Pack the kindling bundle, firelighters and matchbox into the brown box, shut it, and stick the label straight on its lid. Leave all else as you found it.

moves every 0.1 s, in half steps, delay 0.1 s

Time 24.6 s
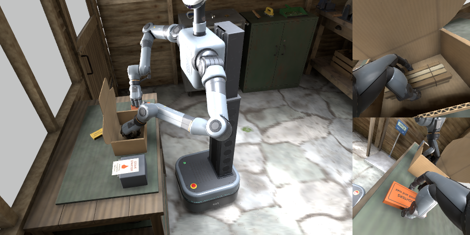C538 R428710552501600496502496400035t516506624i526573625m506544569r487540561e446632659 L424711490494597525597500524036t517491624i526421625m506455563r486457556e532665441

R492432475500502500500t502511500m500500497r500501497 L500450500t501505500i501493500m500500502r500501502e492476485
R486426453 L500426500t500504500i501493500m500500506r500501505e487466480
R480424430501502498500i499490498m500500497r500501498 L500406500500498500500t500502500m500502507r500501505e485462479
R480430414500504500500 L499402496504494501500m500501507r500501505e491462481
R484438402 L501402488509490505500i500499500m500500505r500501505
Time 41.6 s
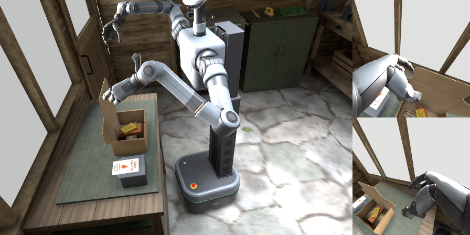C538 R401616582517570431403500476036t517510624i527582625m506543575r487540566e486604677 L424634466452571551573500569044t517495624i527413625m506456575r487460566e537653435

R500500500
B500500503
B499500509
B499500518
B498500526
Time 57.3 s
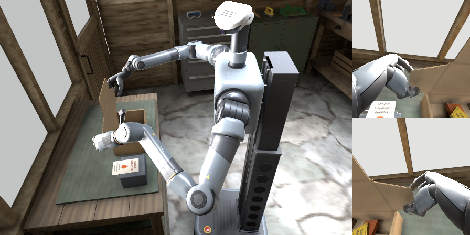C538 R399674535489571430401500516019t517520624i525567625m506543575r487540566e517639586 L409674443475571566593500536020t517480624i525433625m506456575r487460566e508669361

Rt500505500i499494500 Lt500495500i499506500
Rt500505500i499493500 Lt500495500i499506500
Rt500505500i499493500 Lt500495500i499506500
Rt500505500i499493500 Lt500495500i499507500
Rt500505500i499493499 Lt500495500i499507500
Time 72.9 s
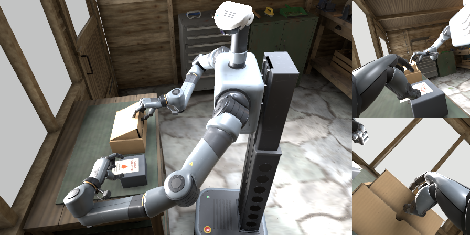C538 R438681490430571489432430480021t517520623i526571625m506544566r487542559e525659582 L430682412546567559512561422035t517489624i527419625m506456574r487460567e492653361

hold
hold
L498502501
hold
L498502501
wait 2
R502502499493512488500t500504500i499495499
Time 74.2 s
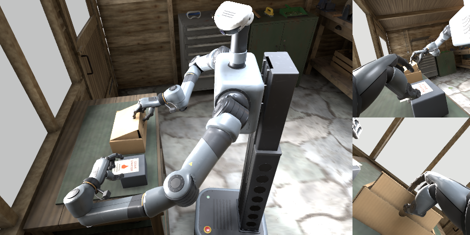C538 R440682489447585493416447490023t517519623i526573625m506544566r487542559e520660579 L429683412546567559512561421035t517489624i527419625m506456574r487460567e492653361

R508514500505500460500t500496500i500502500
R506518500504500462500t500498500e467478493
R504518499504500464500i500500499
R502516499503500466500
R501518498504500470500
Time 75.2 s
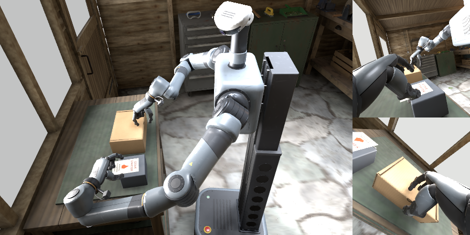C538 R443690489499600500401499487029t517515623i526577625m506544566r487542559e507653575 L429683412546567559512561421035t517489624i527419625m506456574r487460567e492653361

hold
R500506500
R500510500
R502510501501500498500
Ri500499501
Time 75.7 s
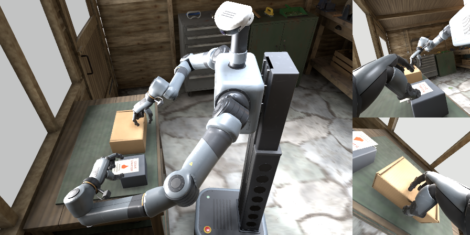C538 R443690489499600500401499487028t517515623i526575624m506544566r487542559e507654575 L429683412546567559512561421035t517489624i527419625m506456574r487460567e492653361

Ri500499501
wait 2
R502490501t500503500i499496500m500500509r500498508
R501470502501500498500t500508500i499491500
R494458513499498504500t500512501i499494500
R494462529499496510500t500510501i499494500
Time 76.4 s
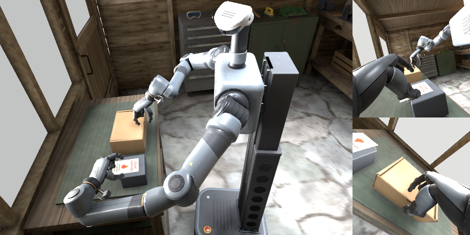C538 R443687490500600500401500488022t517518623i526571625m506544573r487540565e507653575 L429683412546567559512561421035t517489624i527419625m506456574r487460567e492653361

R489468555497492518500t501501500i500495499e550468545
R484472574496490522500t501504498i499490498m500500498r500501498e573460558
R484476579496490522500t500502499i500499499m500499500r500501500e581458553
R487478571496492522500t500506499i500498499m500500499r500500499
R487480555497494518500t500507499i500497499m500500497r500500497
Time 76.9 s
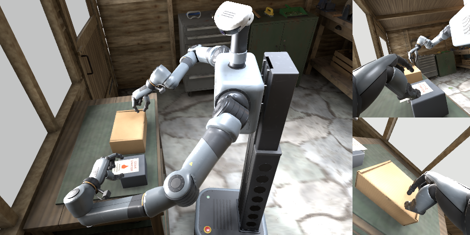C538 R439679505484599497403484481008t517528623i525561624m506544574r487541566e521644587 L429683412546567559512561421035t517489624i527419625m506456574r487460567e492653361

R489484539499494512500m500500497r500500497
R495492519m500500497r500500497
Rt499495502i500505502m500500503r500500503
Rm500500504
R500500500t500495501
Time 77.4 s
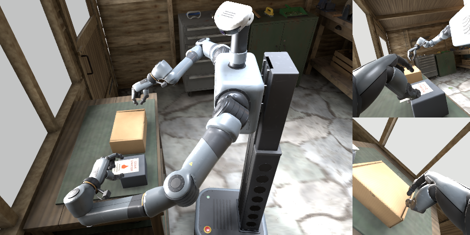C538 R436676513475597494406475477002t517533622i525559623m506544571r487541563e530638591 L429683412546567559512561421035t517489624i527419625m506456574r487460567e492653361

B501500500
Ri500501500 B510500500
B525500499
B538500499
R485508502 B542500500
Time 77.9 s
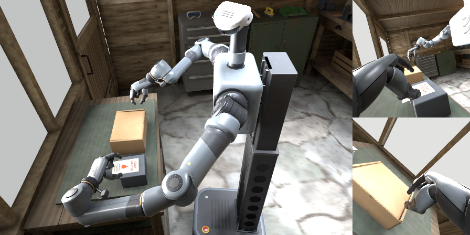C538 R433674514474596495406474477009t517528623i525564625m506544575r487541566e525638592 L426682413545567559512561422035t517489624i527419625m506456574r487460567e487653362

B537500500
B524500500
R513492497499500502500 L513494497499500502500
hold
hold
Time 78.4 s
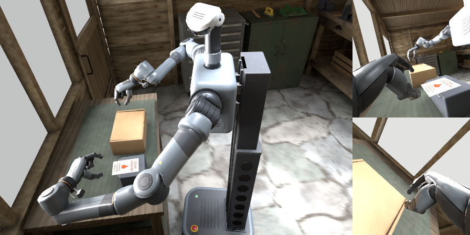C538 R414677516476597494406475478009t517528623i525564625m506544575r487541566e510638594 L407684415547566558513560421035t517489624i527419625m506456574r487460567e472653363

hold
hold
hold
hold
hold
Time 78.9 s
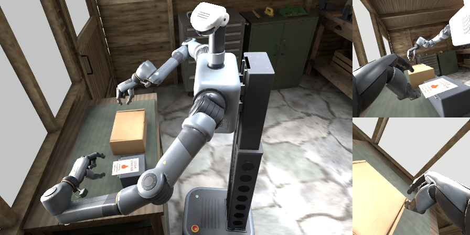C538 R416676516475597494406475478009t517528623i525564625m506544575r487541566e511638594 L409684415546567558512560421035t517489624i527419625m506456574r487460567e472653363

hold
hold
L499526502t500497500i500505500
L505552505
L512560510i500505500
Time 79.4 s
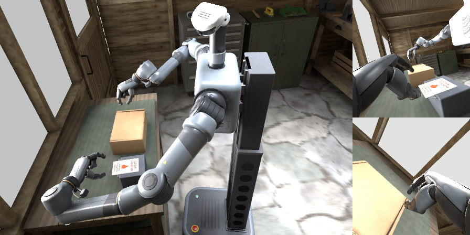C538 R417675516475597494406474478009t517528623i525564625m506544575r487541566e511638594 L410685415546567558512560421034t517488624i527420625m506456574r487460567e472654364

L516554511t500497500i500506500
L517538515i500506500
L517524521t500496500i500506500
L516510523t500495500i500506500
L518502524t500495500i500506500
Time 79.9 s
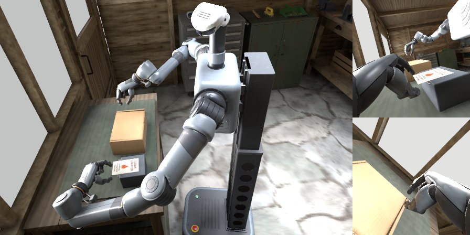C538 R417675516475597494406474478009t517528623i525564625m506544575r487541566e511638594 L413697419546567559512561421025t517484624i526429625m506456574r487460567e474659365

L517500519t500494500i500506500
L513500514t500493499i500506499
L506500508t500493499i500506499
L501500502t500494500i500505500
Lt500496500
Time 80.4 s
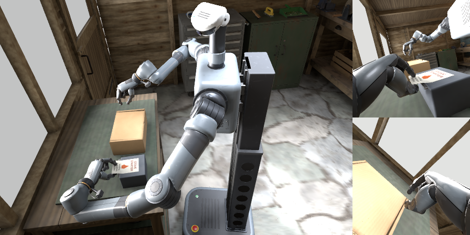C538 R417675516475597494406474478009t517528623i525564625m506544575r487541566e511638594 L417697423546567559512560421011t517474624i525439625m506456574r487460567e477659363

Lt500496500i500504500
Lt500495500i500505500
Lt500495500i500505500
Lt500495500i500505500
Lt500498499i500502499
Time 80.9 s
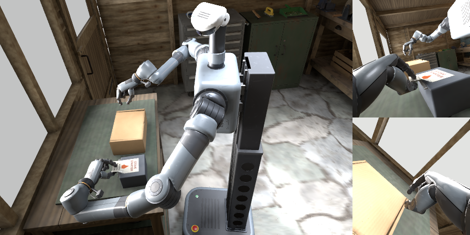C538 R417675516475597494406474478009t517528623i525564625m506544575r487541566e511638594 L417697423546567559512561421001t517468624i524445625m506456574r487460567e477659363

L500498500t500494498i499506497m500500499r500500499
L502494501t501492498i500507497m500500497r500500497
L502492501
L502492501t501492498m500500497r500500497
L501494502t501492498i499507498m500500497r500500497
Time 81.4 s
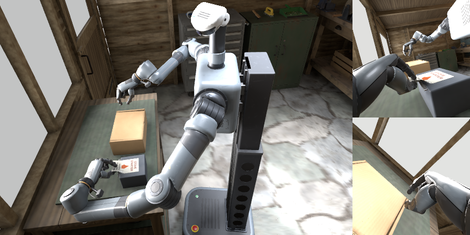C538 R417675516475597494406474478009t517528623i525564625m506544575r487541566e511638594 L417696423546567559512561421000t517466624i524447625m506456572r487459564e477659363

L501494502m500500497r500500497
Lt501499500i500502499m500500497r500500497
Lt500501500i500501499m500500497r500499498
Lm500500499
Li500501500r500499501
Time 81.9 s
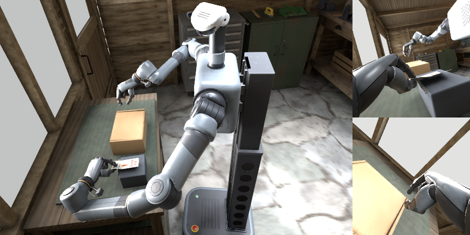C538 R417675516475597494406474478009t517528623i525564625m506544575r487541566e511638594 L417695423546567559512561421000t517463623i524450624m506456567r487459560e478658362

Lt500499500m500500501r500500501
Lm500500501
L500498500t500498500m500500501
L501498498m500500501r500500501
Lt501497499i500502499
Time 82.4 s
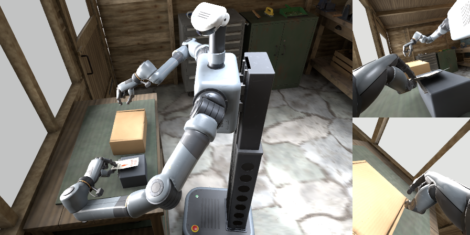C538 R417675516475597494406474478009t517528623i525564625m506544575r487541566e511638594 L417695423546567559512561421000t517464623i524450624m506456568r487459560e478658362

hold
hold
Lt500498500
L502496501502502501500
L504488499509504505500
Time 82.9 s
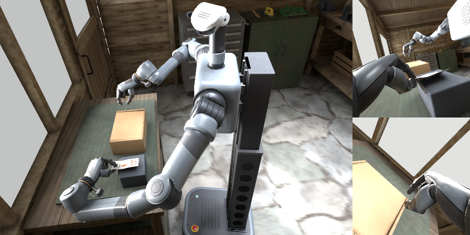C538 R417675516475597494406474478009t517528623i525564625m506544575r487541566e511638594 L417695423546567559512561421000t517463623i524449624m506456568r487459561e478658362

L508482500516506509500
L510478501520508510500
L510476501524510511500i500502500
L511474499530512512500
L512474501532514513500
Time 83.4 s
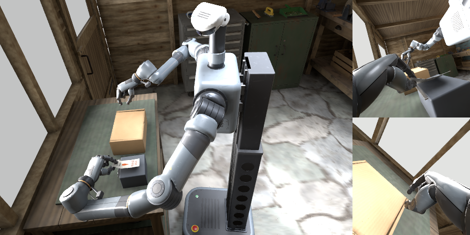C538 R417675516475597494406474478009t517528623i525564625m506544575r487541566e511638594 L419690423544561566503572431000t517462623i524450624m506456568r487459561e478660363

L514470502534514513500t500498499i500503499
L514460502532514513500t500497499
L515452500526512511500
L508446500518508509500
L500446500509504505500
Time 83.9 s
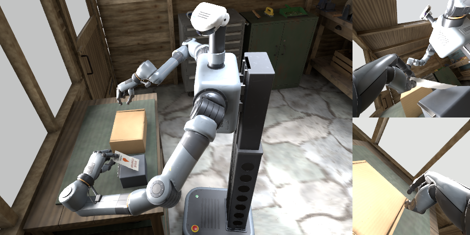C538 R417676516475597494406474478009t517528623i525564625m506544575r487541566e511638594 L423679424546546576485588455000t516462623i524450624m506456569r487459561e477663365

L492448500504502501500
L487456501
L492470500
L496486501
hold
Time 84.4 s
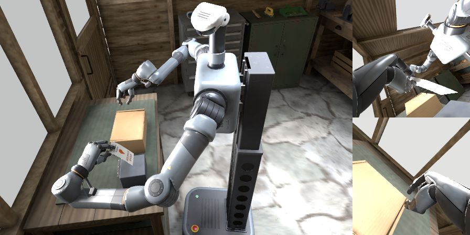C538 R417676516475597494406474478009t517528623i525564625m506544575r487541566e511638594 L421667423547544577483590459000t516462623i524450624m506456569r487459561e476660364

L500500500
hold
L501500511499494502500
L505500528497484503500
L508498546496472507500
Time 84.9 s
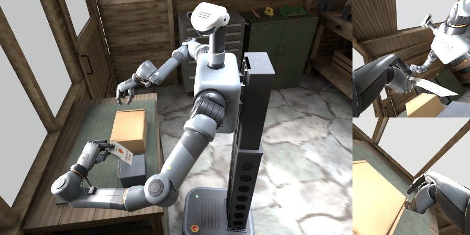C538 R417676516475597494406474478009t517528623i525564625m506544575r487541566e511638594 L421667424545544578483590459000t516462623i524450624m506456569r487459561e476660364

L509498558495464509500
L509500573494456513500t502496499i500503499
L511500582494450513500i500504499m500500499r500500499
L513498589494446515500t502495499r500500498e573526483
L513498589494446515500t501494498i500506498m500500498
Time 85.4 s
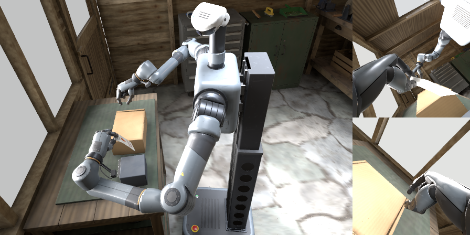C538 R417675516475597494406474478009t517528623i525564625m506544575r487541566e511638594 L422667442512551585492586450000t517462623i524450625m506456568r487459561e490662357

L512498591494446515500t501493498m500500497r500499498
L512498592494446515500r500499498
L511496596493444517500t502492498i500507497m500499498r500499498
L511496596493444517500m500499498
L511494596493444517500r500500499
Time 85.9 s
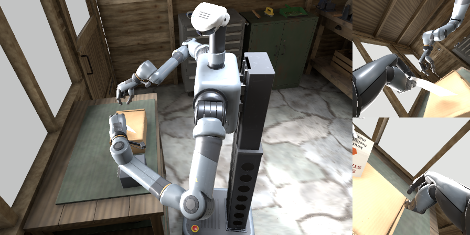C538 R417675516475597494406474478009t517528623i525564625m506544575r487541566e510638594 L423666466464555575508582444000t516462623i524451624m506456565r486457558e504670358

L509492596493444517500
L508496591494446515500
L509502581494448515500
L509512558494460513500
L509524527496474507500e498538553
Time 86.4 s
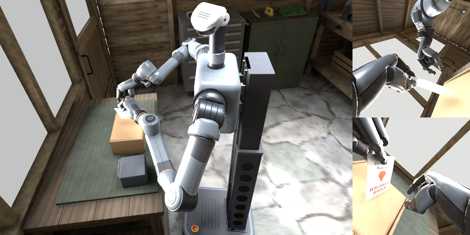C538 R416676516475597494406474478009t517528623i525564625m506544575r487541566e510638594 L423665489426552543526581447000t516461623i524451624m506455563r486457557e489678371

L506542493497486503500t501494499i499506498e518514509
L503558468t501495499m500500501e536500477
L499564458t502495499i500506498m500501502r500500501e539492463
L500556461t502497499i500504499m500501503r500501502e532488465
L502544469m500501503r500501503e523486471
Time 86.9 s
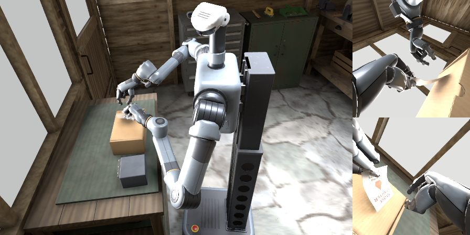C538 R417675516475597494406474478009t517528623i525564625m506544575r487541566e511638594 L424676487419550532530581449000t516461624i524451624m506455564r486457557e495682373

L500532477
L500520485i500502499m500500502r500500502
hold
L501502498
hold
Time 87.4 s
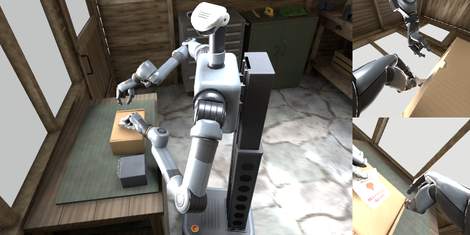C538 R417675516475597494406474478009t517528623i525564625m506544575r487541566e511638594 L424684481419550532529581449000t516463624i524452624m506456568r487458561e499679368

hold
R501506480
R501514459
R500520442 Lt501494498
R498524431
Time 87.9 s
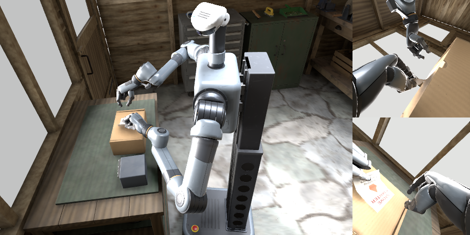C538 R417677512475597494406474478009t517528623i525564625m506544575r487541566e508642592 L424684482419550532529581449000t516463624i524452624m506456568r487458561e499679368

R500528434
R500530442
R500538463
R500542484e497522487
R501538496e505514495
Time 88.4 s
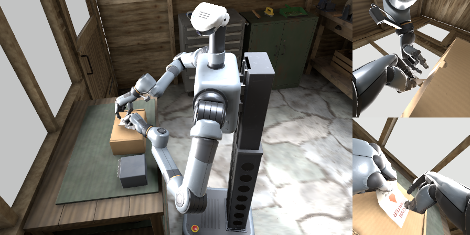C538 R417685496475597494406474478009t517528623i525564625m506544575r487541566e497655583 L424684481419550532530581449000t516463624i524452624m506456568r487458561e499679368

R502528501e507510498
R499524502
hold
Rt500495502
R495522503
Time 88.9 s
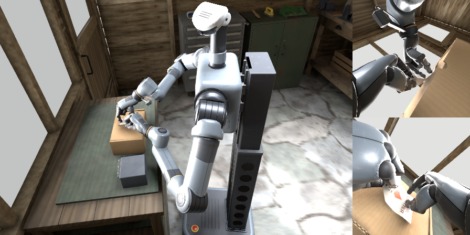C538 R417689496474596494406474477005t517532622i525564625m506544575r487541566e498657583 L425684482419549532529581449000t515463623i524452624m506456568r487458561e499679368

Rt501494502
R495522503t501493502
Rt501492502 Lt501495499i500501500
R495522503t501491502 L493500502t500498500i500500501
R496522505 L491500502t500501500
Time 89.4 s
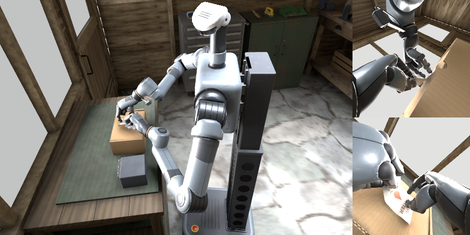C538 R417688496475597494406474477005t517532623i525564625m506544575r487541566e498657583 L425684482419549532529581449000t516463623i524452624m506456568r487458561e499679368

R498522506t501490502 L489502501t500502500i500499500
R498522506t501489503 L487504501t500503500
R498522506t500488503 L489508501t499503500i500498501
Rt500487503 L494510500t499507500i500494501m500500501r500500501
R498522506t499486503 L494508498t500513500i501487501m500500504r500501503
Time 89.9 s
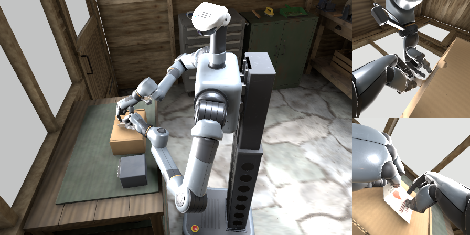C538 R417688496474596494406474477004t518533623i525564625m506544575r487541566e498656583 L424684482419550532529581449000t516465624i524449625m506456568r487458561e498680369

Rt499485503 L494506498t501513500i501487501m500500505r500501504
Rt499484502 L495504496t502510499i501491499m500500504r500501504
Rt499483502 L497504495t502506500i500497499m500500503
L500502492t502504500r500500502
Rt498482502 L501502488t501503500
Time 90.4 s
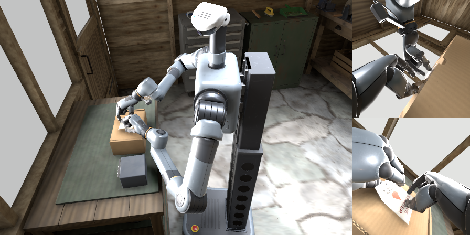C538 R417688496474596494406474477005t518532623i525564625m506544575r487541566e499656583 L423685481419549532529581449014t516477623i525436625m506456574r487460566e498679368

Rt497482502 L502502486
Rt496481502 L503500482t499504501
Rt496481502 L503500480
Rt495480502 L501500480t496505501
Rt494480502 L500500479t494506501
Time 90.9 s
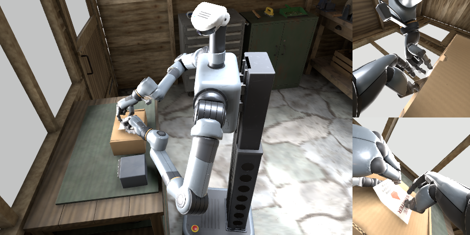C538 R417688496474596493406473478006t520531623i525564625m506544575r487541566e499656583 L424686479419549533529581449011t521474623i525437625m506456575r487459567e499677366

L500500479t493507501
Rt493480502 L498500483t491507501
Rt492480502 Lt490508500
Lt489508500
Rt492480502
